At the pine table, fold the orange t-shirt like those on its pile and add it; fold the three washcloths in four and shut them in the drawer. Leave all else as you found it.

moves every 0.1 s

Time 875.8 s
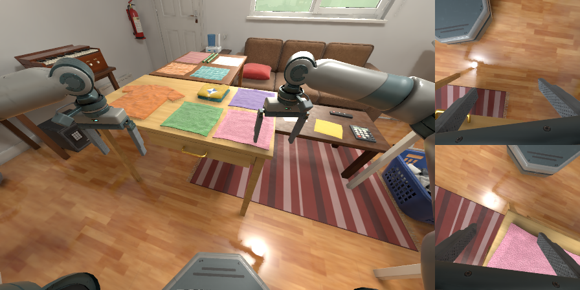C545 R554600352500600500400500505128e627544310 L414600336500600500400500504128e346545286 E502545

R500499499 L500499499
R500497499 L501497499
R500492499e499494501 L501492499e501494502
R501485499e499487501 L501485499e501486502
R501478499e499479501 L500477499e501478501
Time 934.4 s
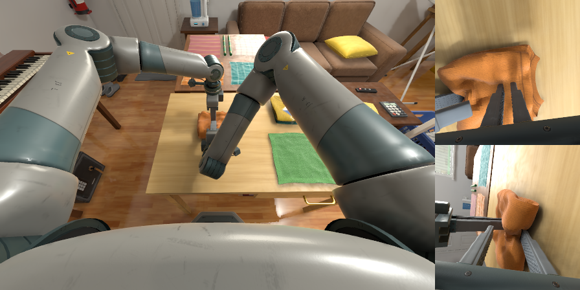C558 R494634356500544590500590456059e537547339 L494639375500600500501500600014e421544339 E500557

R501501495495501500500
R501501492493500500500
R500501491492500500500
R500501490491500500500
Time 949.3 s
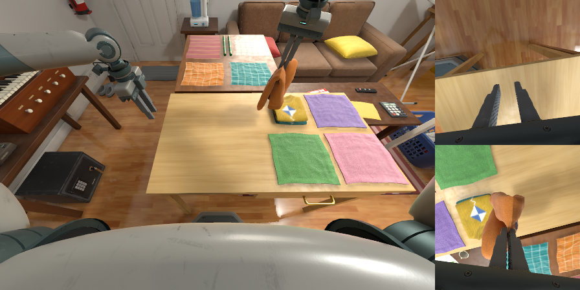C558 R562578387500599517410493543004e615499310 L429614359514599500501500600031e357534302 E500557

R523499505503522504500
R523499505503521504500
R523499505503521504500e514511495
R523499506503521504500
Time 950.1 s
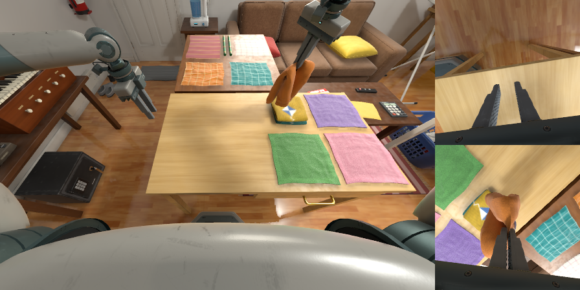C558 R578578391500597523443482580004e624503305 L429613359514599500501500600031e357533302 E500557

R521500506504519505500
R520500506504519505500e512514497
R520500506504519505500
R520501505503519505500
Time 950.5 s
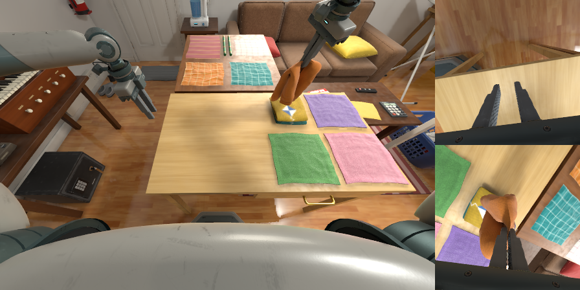C558 R585579394500596527463475590004e628506303 L429613359514599500501500600031e357533302 E500557

R520501505503518505500
R518500505504517505500
R518500505504517505500
R518500505504517505500
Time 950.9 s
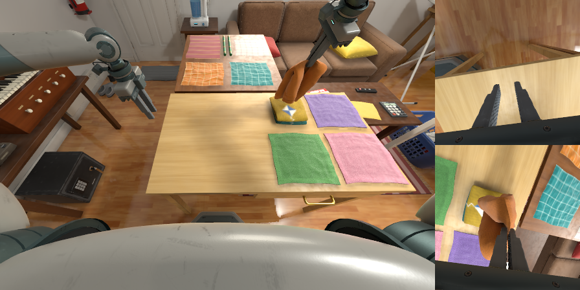C558 R591579396500595531484470594004e632509301 L429613359514599500501500600031e357534302 E500557

R517500505504516505500
R516500505504515505500
R511500503
hold
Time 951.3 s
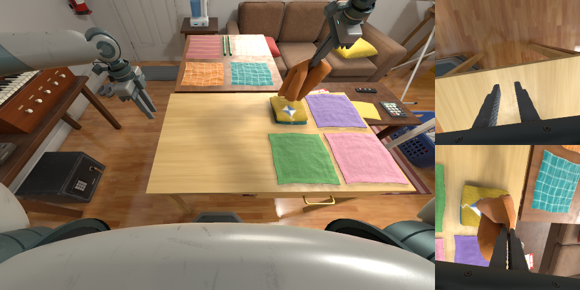C558 R596580398500594534500466594004e634510299 L429613359514599500501500600031e357534302 E500557

hold
R500499499500501500500
hold
hold
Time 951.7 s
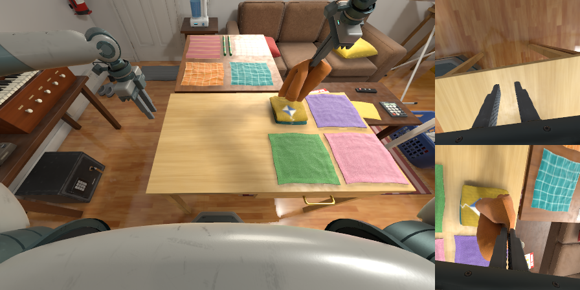C558 R596580398500594534501466594004e635510299 L429613359514599500501500600031e357534302 E500557

hold
hold
hold
hold
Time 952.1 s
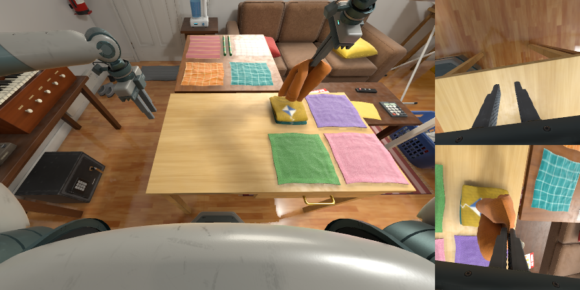C558 R596580398501594534501466594004e634510299 L429613359514599500501500600031e357534302 E500557

hold
hold
hold
hold
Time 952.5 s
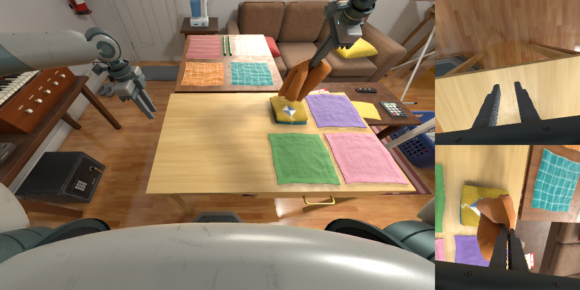C558 R596580398500594534501466594004e634510299 L429613359514599500501500600031e357534302 E500557

hold
R499498504502500500500
R499499509503500500500
R498499514505500500500e494500507
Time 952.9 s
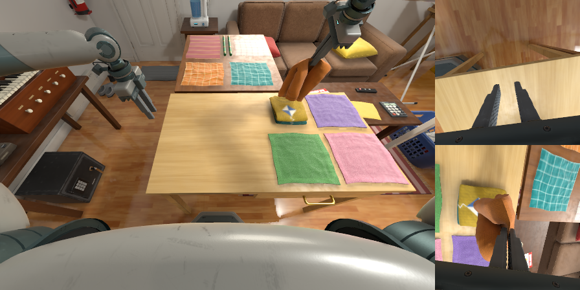C558 R596580400501593536501464593004e634510299 L429613359514599500501500600031e357534302 E500557

R498500516506500500500
R497500518507500500500
R498501520508500500500
R498502521508501500500
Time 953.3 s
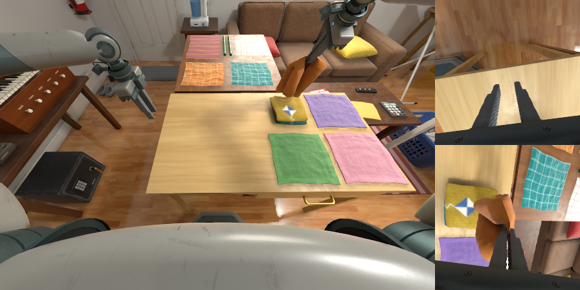C558 R595581406501590543500457590004e633511301 L429613359514599500501500600031e357534302 E500557

R498503521509501500500
R497503520509500500500
R498505519509500500500
R498505518509500500500e496506507
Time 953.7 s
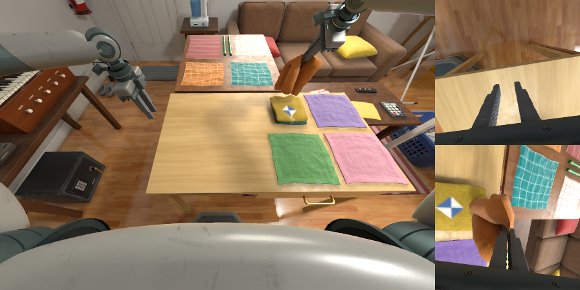C558 R595582414501586551501449586004e632513303 L429613359514599500501500600031e357534302 E500557

R498506518508500500500
R498506516508500500500
R498506514507500500500e500513506
R499505511506500501500e502515505
